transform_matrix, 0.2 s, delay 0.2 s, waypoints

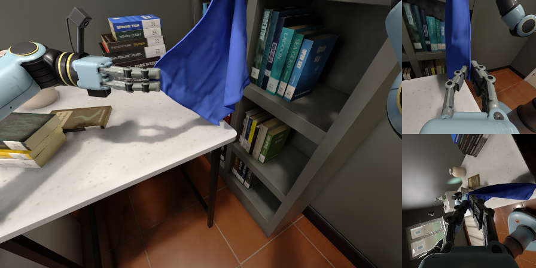R 572 60 1108, 2 85 -53, 15 -52 -84, 3. L 469 201 939, 29 -95 -13, -94 -30 15, 3. Head 15 42. Camera 155 22 1100, 72 19 -67, 26 -97 0
right matrix: 0.988 0.150 0.022 0.572 0.060 -0.522 0.851 0.060 0.140 -0.840 -0.525 1.108; gripper: 0.003
left matrix: 0.183 -0.940 0.287 0.469 -0.078 -0.305 -0.949 0.201 0.980 0.151 -0.129 0.939; gripper: 0.003
head: 0.262 0.732

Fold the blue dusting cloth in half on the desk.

right matrix: 0.991 0.130 0.037 0.557 0.035 -0.510 0.860 0.053 0.131 -0.850 -0.510 1.087; gripper: 0.000
left matrix: 0.320 -0.918 0.232 0.441 -0.249 -0.318 -0.915 0.222 0.914 0.236 -0.330 0.961; gripper: 0.000
